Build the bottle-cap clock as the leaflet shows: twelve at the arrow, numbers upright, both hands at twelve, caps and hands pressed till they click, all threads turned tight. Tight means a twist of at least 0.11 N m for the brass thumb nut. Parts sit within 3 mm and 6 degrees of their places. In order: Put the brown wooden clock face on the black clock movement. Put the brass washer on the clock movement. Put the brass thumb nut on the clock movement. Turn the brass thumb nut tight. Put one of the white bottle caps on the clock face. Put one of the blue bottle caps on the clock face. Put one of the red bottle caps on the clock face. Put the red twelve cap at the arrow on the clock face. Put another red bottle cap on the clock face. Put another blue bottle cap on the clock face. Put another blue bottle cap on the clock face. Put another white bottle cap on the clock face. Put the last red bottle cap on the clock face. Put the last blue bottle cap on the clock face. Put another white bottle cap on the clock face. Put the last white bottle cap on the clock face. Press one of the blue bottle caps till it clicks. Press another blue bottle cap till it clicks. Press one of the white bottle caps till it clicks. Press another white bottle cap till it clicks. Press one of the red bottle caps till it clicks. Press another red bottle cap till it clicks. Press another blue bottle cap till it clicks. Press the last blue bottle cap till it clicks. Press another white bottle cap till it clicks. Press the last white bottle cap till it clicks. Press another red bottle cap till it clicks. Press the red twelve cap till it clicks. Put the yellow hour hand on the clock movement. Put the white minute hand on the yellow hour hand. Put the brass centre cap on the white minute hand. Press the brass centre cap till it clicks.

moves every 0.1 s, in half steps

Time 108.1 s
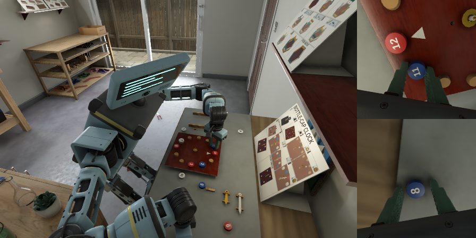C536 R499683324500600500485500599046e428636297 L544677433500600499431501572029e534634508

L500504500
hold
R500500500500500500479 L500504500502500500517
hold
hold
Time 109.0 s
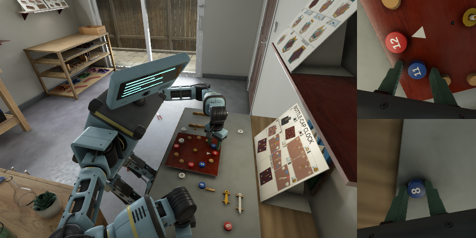C536 R500681324500600500485500599029e428635297 L545676433500600500431500572046e534634508

R504450545500488500500 L537462527500482500500
R507456584500478500500 L568472551500468500500
R512466610498472500500e569482511 L591482571498458500500
R514476621500468500500e584482519 L601490576500452500500
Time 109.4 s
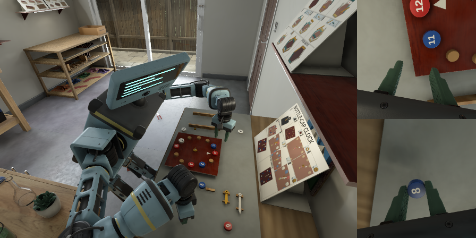C536 R501672340500600499471501596029e438633299 L558670443500600500417500556046e533631514

R513484627502468500500e595484529 L605496578500450500500e496492528
R513488629502468502500e602484536 L605502578500450500500e495492524
R513490629500466500500e607482548 L605506578500450498500
R513492629500466500500e605484556 L597516575502454498500
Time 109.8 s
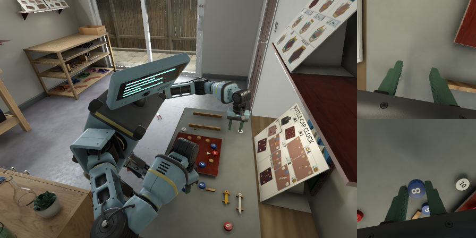C536 R504669367500600499448501585029e460629307 L580670460499600500402500522046e533630518

R513494627502468500500e602486566 L575522556502466498500
R513496627502468500500e602488582 L548524535500478498500
R513498629500466500500e597486590 L522516515500488498500
R511500631500466500500 L507506505
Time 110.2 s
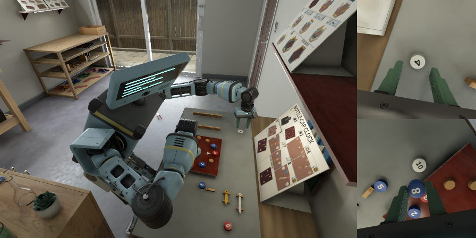C536 R507668395500600499428500570029e482625324 L592674469500600500400500503046e533630517

R511500629502466500500
R513500627502466498500
R513504627500468498500
R513506629500468500500
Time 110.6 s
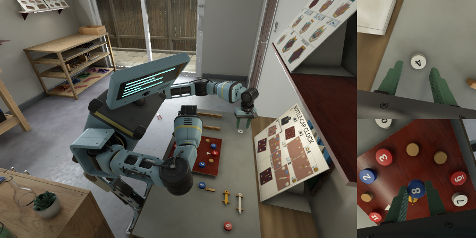C536 R509668423500600499413500550029e498624349 L592674469500600500400500503046e533631517

R512508625502468500500
R512512619502468498500e524496608
R510516592500476498500e514500589
R506516561500484500500e506504557
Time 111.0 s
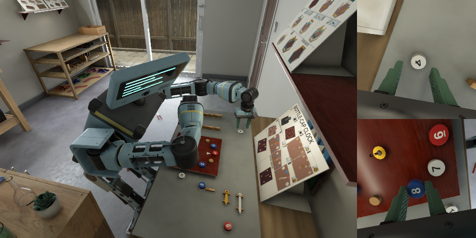C536 R511670448500600499404500529029e504624373 L592674469500600500400500503046e533631517

R504512527502492500500e503506525
R503504506e501504506
Re500502498
hold
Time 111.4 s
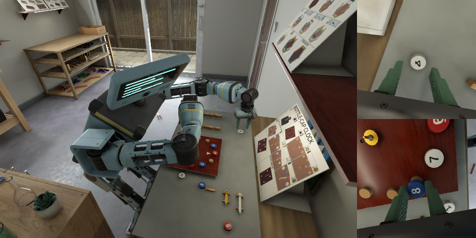C536 R512672452500600500403500526029e504625376 L592674469500600500400500503046e533631517

R500500500 L500502500
R498508498500498500500 L496522499
R499512496500494500500 L494538499
R500516498 L496544499
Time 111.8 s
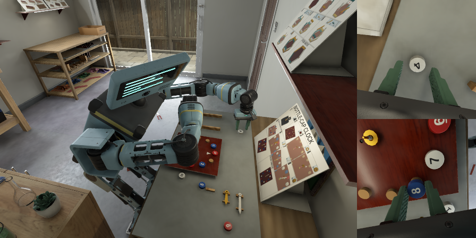C536 R512673452500600500403500524029e504626375 L591678469500600500400500503046e533633518

R500518500 L498536500
R500520500 L500520500
R500520500
R500512500
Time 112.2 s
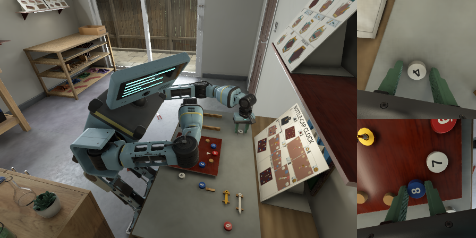C536 R512677452500600500403500523029e504628375 L591683469500600500400500503046e533636519

hold
hold
R500504500500500500517 L500500500500500500479
hold
hold
